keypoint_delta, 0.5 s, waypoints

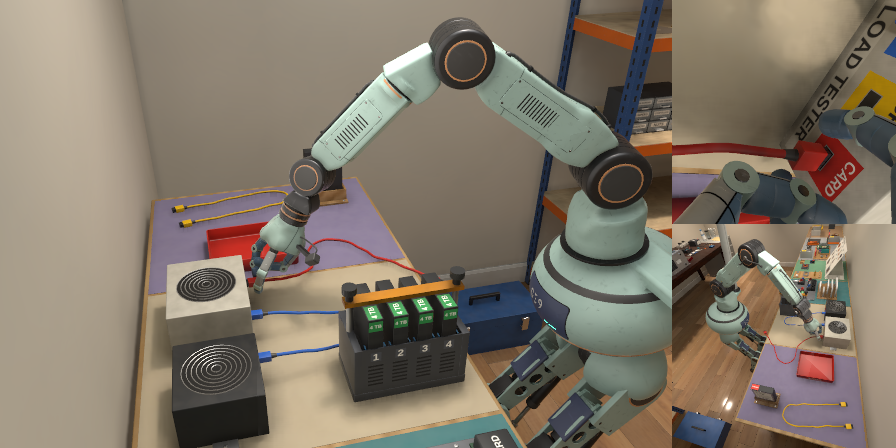R -161 705 1012, -43 90 -10, -87 -44 -21, 45, tips 0 28 103, 35 15 145, -23 11 146. Base. Camera 757, -1 49 87, 100 2 0

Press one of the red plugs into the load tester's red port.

R506500502495498499503502501t500500500i500500500m502501501
